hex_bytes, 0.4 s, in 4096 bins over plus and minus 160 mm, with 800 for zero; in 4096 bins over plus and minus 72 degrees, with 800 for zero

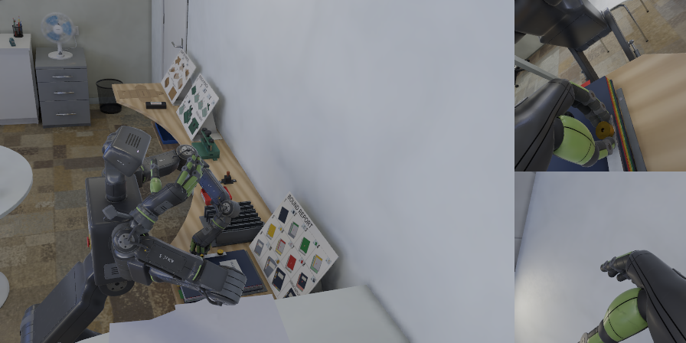R -144 606 1070, 4 -56 83, 90 -34 -27, 96, tips 15 -12 123, 21 106 124, 4 106 125, -13 107 122, -28 104 102. L -90 1266 1515, 0 100 0, 86 0 51, 21, tips 15 -29 124, 23 -65 125, 6 -64 125, -10 -40 67, -21 -39 59. Base. Camera 2117, 5 50 87, 99 -10 0

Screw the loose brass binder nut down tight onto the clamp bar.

7FF8008028008008000008008008008008008008008008008008008008008008007FD7FE8077F6804937F518037E47F180281A7FC8018147F4800800800800800800800800800
